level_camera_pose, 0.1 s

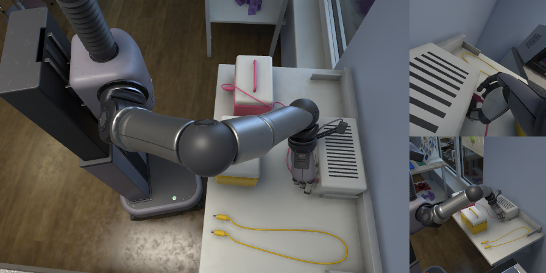R 247 710 200, 34 94 -5, -24 3 -97, 12, tips 15 22 90, 14 57 91, 5 37 62, -8 34 55. Base. Camera 746, -4 91 42, 100 4 0
R562678300534594495476503403012t500500500i500500500m500500500r500500500 B500500500

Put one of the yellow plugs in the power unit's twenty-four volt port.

R558672301536593494449514415012t500499500
